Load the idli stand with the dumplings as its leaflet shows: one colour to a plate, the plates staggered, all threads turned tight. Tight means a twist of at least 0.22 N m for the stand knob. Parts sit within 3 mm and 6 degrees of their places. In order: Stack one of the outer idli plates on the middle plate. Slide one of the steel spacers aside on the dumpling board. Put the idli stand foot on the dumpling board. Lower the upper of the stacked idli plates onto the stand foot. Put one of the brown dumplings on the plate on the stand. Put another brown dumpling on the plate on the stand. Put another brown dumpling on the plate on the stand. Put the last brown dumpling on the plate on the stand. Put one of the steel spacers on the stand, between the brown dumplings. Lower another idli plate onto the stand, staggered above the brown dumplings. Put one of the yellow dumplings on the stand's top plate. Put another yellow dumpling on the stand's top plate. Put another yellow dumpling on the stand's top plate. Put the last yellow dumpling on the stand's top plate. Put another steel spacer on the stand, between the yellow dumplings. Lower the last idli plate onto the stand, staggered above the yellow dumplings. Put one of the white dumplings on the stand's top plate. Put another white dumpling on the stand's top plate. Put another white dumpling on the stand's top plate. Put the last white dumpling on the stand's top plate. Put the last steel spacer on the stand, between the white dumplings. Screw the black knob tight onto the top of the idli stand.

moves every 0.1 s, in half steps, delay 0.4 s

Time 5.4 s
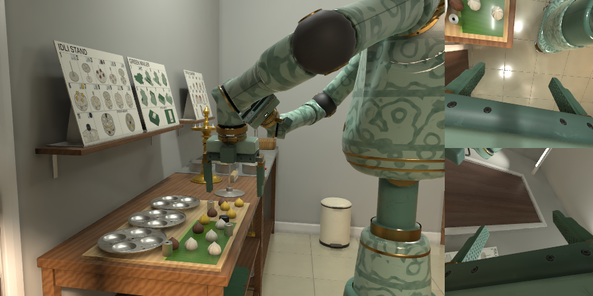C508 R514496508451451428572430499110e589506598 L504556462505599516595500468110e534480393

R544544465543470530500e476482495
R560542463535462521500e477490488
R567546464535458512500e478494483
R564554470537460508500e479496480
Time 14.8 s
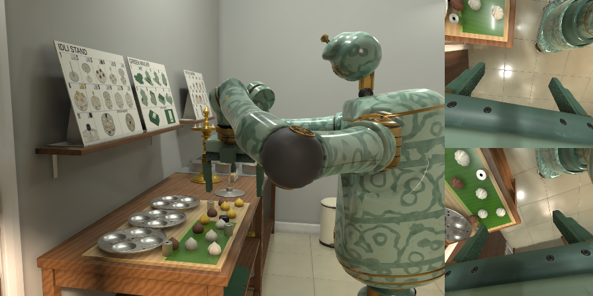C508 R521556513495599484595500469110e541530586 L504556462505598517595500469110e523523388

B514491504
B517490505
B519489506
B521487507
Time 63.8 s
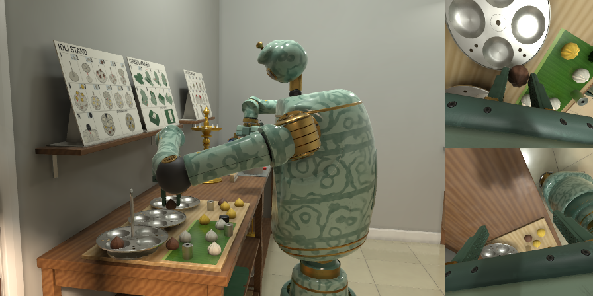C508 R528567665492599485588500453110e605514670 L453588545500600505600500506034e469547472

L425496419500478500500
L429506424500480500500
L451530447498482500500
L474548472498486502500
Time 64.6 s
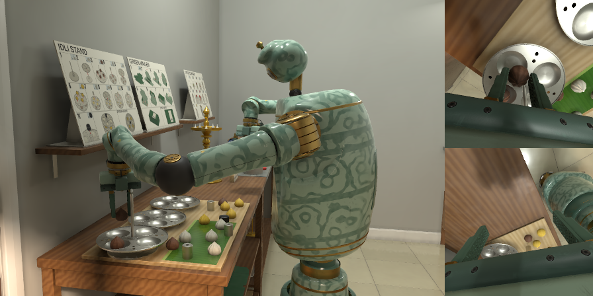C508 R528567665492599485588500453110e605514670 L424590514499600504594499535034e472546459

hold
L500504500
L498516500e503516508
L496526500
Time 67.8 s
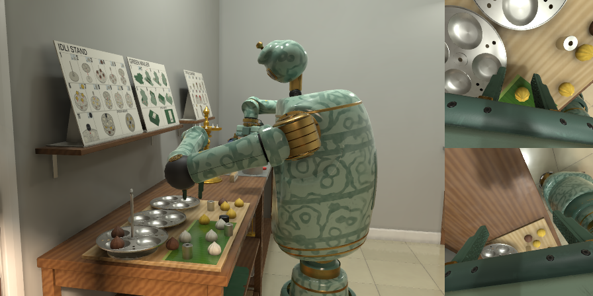C508 R528567665492599485588500453110e604514670 L475591582495598517596500526044e473552504

L567504584506504502500
L561510576506504500500
L546524557506504500500
L526532534506504502500
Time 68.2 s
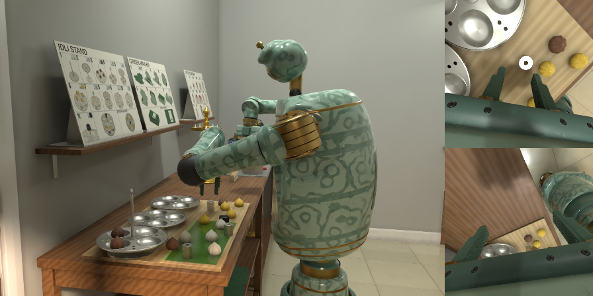C508 R528567665492599485588500453110e604514670 L490592600494598521597501524046e481552521

L511524515
hold
hold
hold
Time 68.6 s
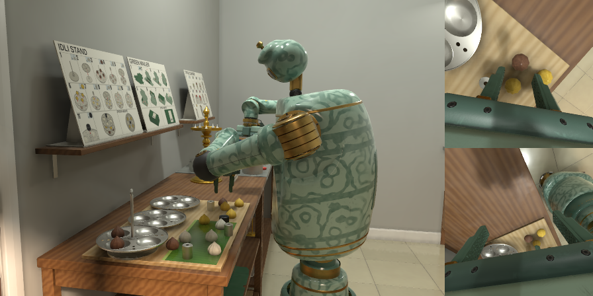C508 R528567665492599485588500453110e604514670 L500595613495597524598500521047e488553531

hold
L490516505
L481534509
L485542509
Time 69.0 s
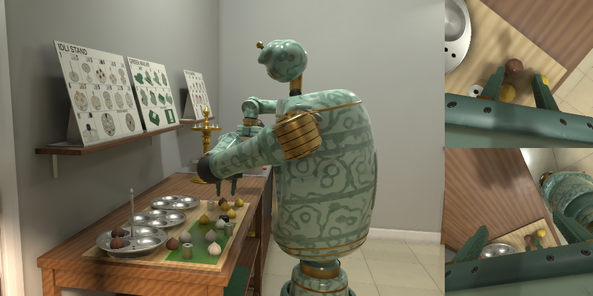C508 R528567665492599485588500453110e605514670 L502598615494597525598500520047e490555532

L494536504500500500486
L500522500
L500510498
hold
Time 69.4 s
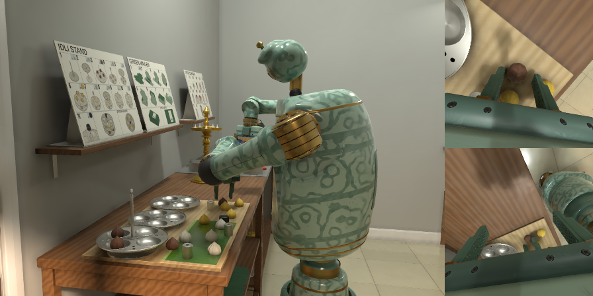C508 R528567665492599485588500453110e605514670 L499604617495597525598500520047e492557532

hold
hold
hold
hold
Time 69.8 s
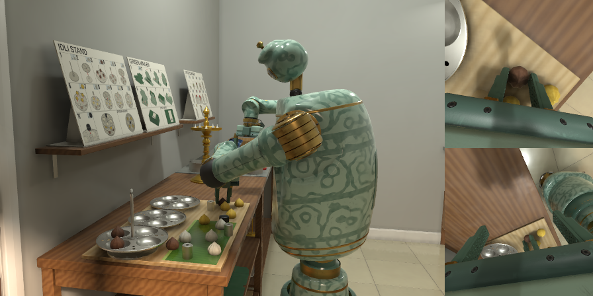C508 R528567665492599485588500453110e605514670 L499606617495597526598500520034e493558532

hold
L500502498
L500498498
L500490498
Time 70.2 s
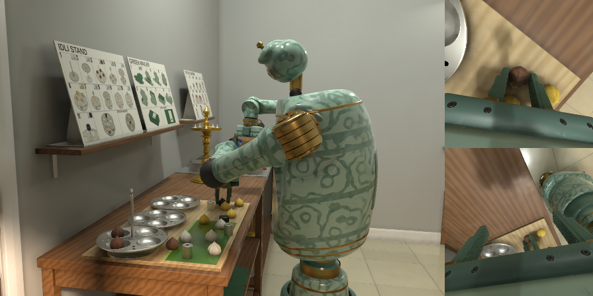C508 R528567665492599485588500453110e604514670 L499606617495597526598500520034e493558532

L500480498
L502460500500498500500
L498444494500492500500
L482440469500474500500
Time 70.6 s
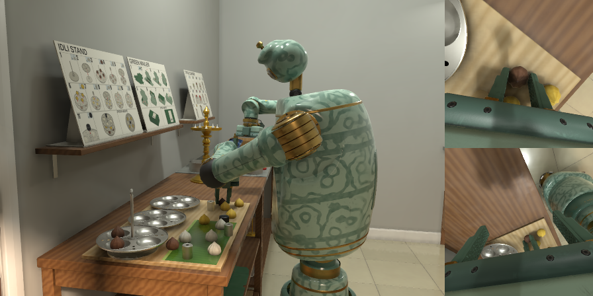C508 R528567665492599485588500453110e604514670 L499606617495597525598500520034e492558532

L464450440500458500500
L451466419500454500500
L446478411498458498500
L446484407498458498500e451490425
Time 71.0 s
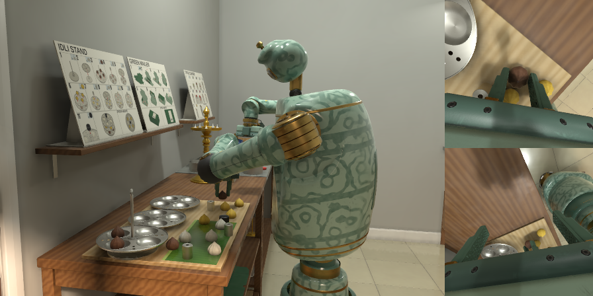C508 R528567665492599485588500453110e605514670 L497596615492597525596500529034e489553531

L446486405498458500500e457486423
L444488403498456500500e459480420
L444486405498456500500e465476420
L444488405498456498500e469476420
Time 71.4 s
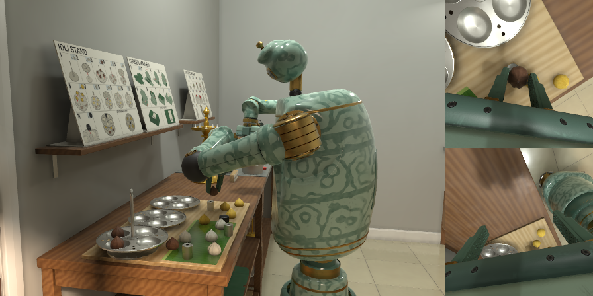C508 R528567665492599485588500453110e605514670 L487590597485596522582500557034e478550516

L444490403498456498500e475474417
L446492403498454500500e481474417
L446492403498454500500e487474419
L446494403498456500500e491478416
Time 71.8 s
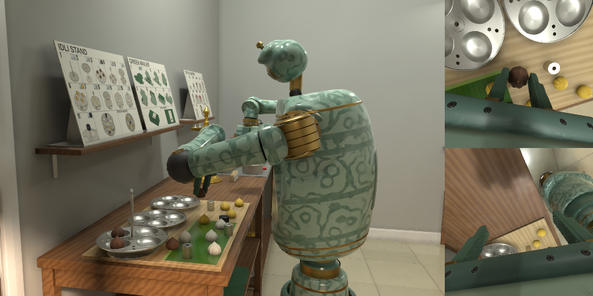C508 R528567665492599485588500453110e605514670 L475587577479596516560500580034e470546499

L446496403498456500500e497480418
L446498403498456498500e501482420
L446498401500456500500e507482421
L446498403500454500500e511484423
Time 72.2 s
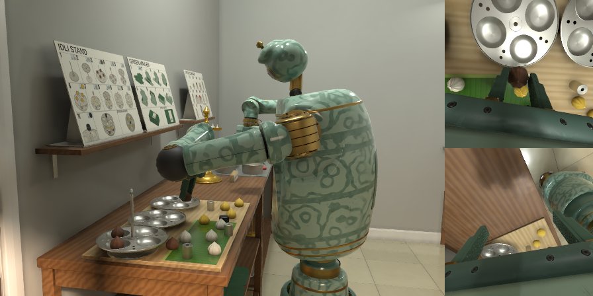C508 R528567665492599485588500453110e605514670 L464585557475596509532500595034e467541482

L448498405498454500500e515488427
L450506407498456500500e518494435
L452518413498456500500
L468536440500462500500
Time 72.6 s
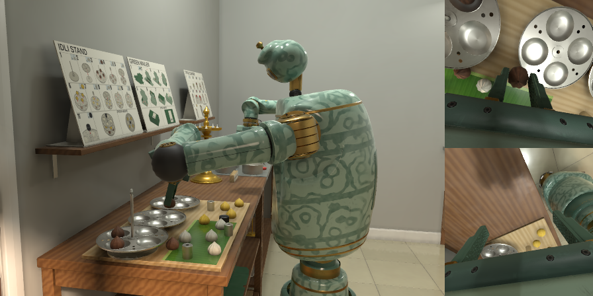C508 R528567665492599485588500453110e605514670 L452585537474597501500499600034e468538465

L486546469500472500500
L495534488498484500500
hold
hold
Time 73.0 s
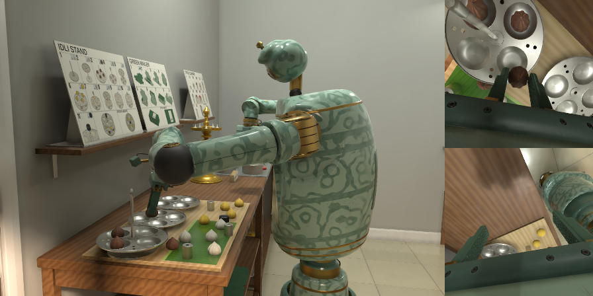C508 R528567665492599485588500453110e605514670 L443589520476597493469500595034e472538454

hold
hold
hold
L502498502
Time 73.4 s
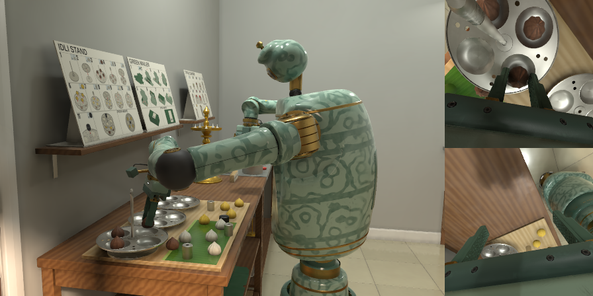C508 R528567665492599485588500453110e605514670 L443593518476597490463500593034e472540454

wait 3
L496512496
L494524494
L496528494
L498524498502500500508
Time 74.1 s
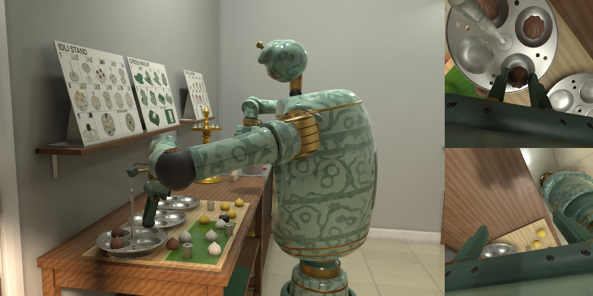C508 R528567665492599485588500453110e604514670 L443593519476597490463500593034e472540454

L500514500
L502506500
hold
L502496500
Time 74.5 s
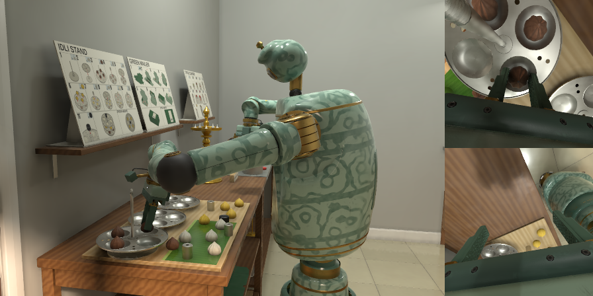C508 R528567665492599485588500453110e604514670 L442598518476597490463500593034e473543454

L502476500
L504456498500502500500
L525448490500514500503
L549456483500526500500
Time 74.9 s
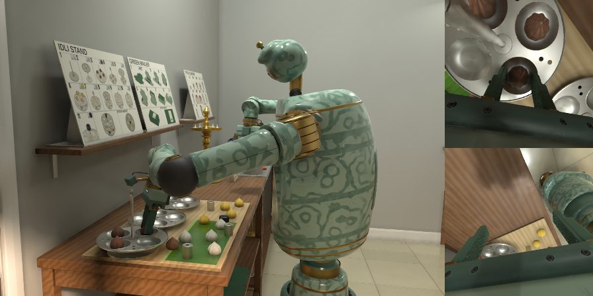C508 R528567665492599485588500453110e605514670 L442599518476597491463500593042e473544454

L571480475500528500500
L580504471498526500500
L586518470498524500500
L580524471500522498500
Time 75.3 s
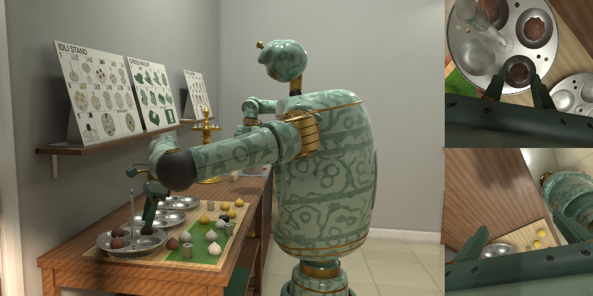C508 R528567665492599485588500453110e604514670 L445591517476597493469499595045e474538449

L559534478500520498503e528530468
L535538488500516498500
L516526497
L506510500
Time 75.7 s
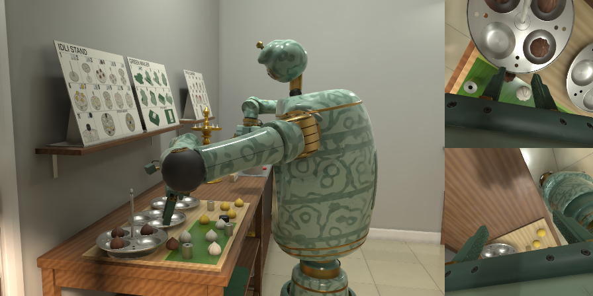C508 R528567665492599485588500453110e604514670 L462591511474596497488500599045e480540440

hold
hold
hold
hold
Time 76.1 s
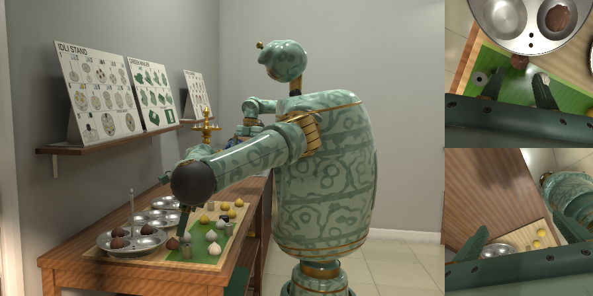C508 R528567665492599485588500453110e605514670 L468597509474597499497500600048e482544437

L484518499
L468536498
L468542498500502500500
L474536498500502502486
L486522499
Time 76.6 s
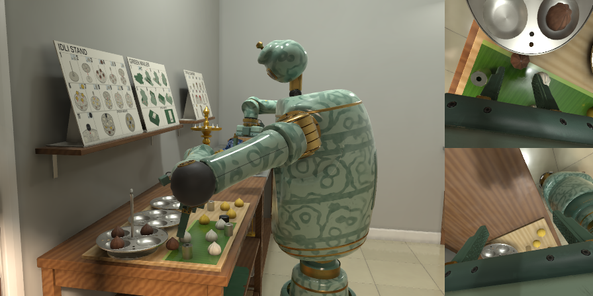C508 R528567665492599485588500453110e605514670 L467599509474597499496500600048e483545437

L496510498
hold
hold
hold
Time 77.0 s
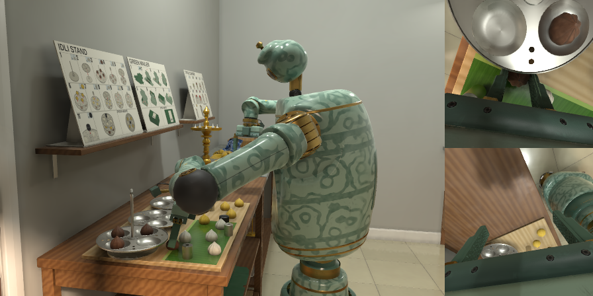C508 R528567665492599485588500453110e605514670 L462606509474597499497500600035e484549438

hold
hold
hold
L500502498
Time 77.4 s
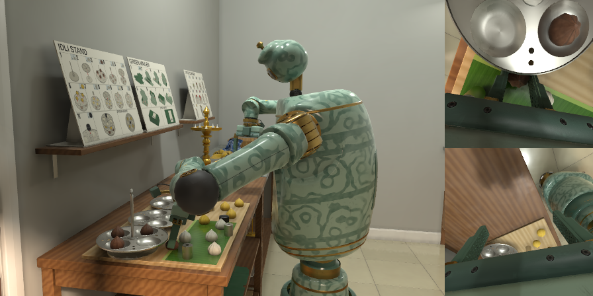C508 R528567665492599485588500453110e604514670 L461606509474596500497500600035e484549437

L500498498
L500492498
L502484500
L512486501
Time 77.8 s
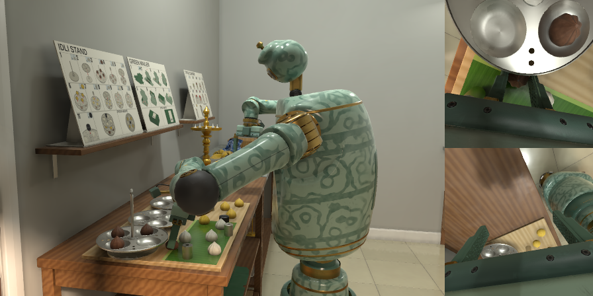C508 R528567665492599485588500453110e604514670 L461606509474596500497500600034e484549437

L520492503
L526496502
L524492500
L516472501500504500500
